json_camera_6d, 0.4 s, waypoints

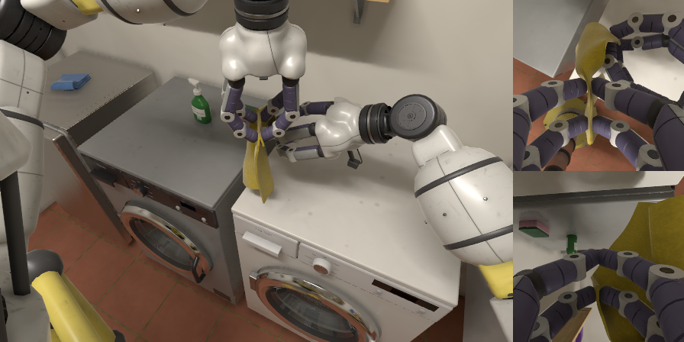R 64 -101 799, -73 -1 69, -54 62 -56, 0, tips 29 -9 235, 29 9 235, -29 12 232, -29 -14 232. L 18 -104 658, 4 58 81, 100 -3 -3, 2, tips 31 0 232, 29 -28 232, -29 -25 232, -29 1 231. Camera 704, -4 -69 -73
{"right": {"position": [0.064, -0.101, 0.799], "rotation": [0.424, 0.782, 0.458, -0.542, 0.624, -0.563], "gripper": 0.000, "thumb": [0.029, -0.009, 0.235], "index": [0.029, 0.009, 0.235], "middle": [-0.029, 0.012, 0.232], "ring": [-0.029, -0.014, 0.232]}, "left": {"position": [0.018, -0.104, 0.658], "rotation": [-0.006, -0.815, 0.579, 0.999, -0.028, -0.029], "gripper": 0.002, "thumb": [0.031, 0.000, 0.232], "index": [0.029, -0.028, 0.232], "middle": [-0.029, -0.025, 0.232], "ring": [-0.029, 0.001, 0.231]}}

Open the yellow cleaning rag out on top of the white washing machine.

{"right": {"position": [0.064, -0.101, 0.799], "rotation": [0.424, 0.782, 0.458, -0.542, 0.624, -0.563], "gripper": 0.000, "thumb": [0.029, 0.015, 0.222], "index": [0.029, -0.028, 0.215], "middle": [-0.029, -0.017, 0.217], "ring": [-0.029, 0.015, 0.218]}, "left": {"position": [0.018, -0.104, 0.658], "rotation": [-0.004, -0.816, 0.579, 0.999, -0.027, -0.031], "gripper": 0.000, "thumb": [0.029, -0.019, 0.222], "index": [0.029, 0.000, 0.221], "middle": [-0.029, 0.003, 0.220], "ring": [-0.029, -0.027, 0.216]}}
